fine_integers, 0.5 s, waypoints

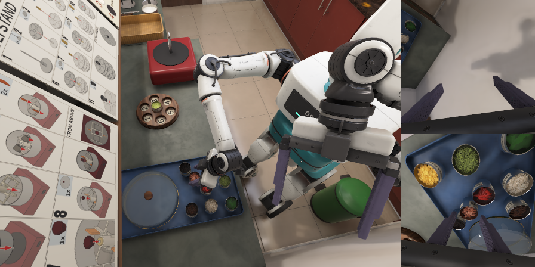R 515 -104 73, 29 -31 -90, 74 68 0, 60. L 427 190 487, 37 54 -76, -47 81 35, 128. Base. Camera 649 134 884, -27 -42 -86, -86 52 2
51480,-10431,7347,10989,24981,-2479,6019,42699,18982,48658,-5236,24958,6592,12800,0,0,0

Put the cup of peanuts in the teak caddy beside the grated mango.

51485,-10437,4428,10965,24985,-2456,6419,42709,18984,48658,-5237,24958,6593,12800,-9,0,-3
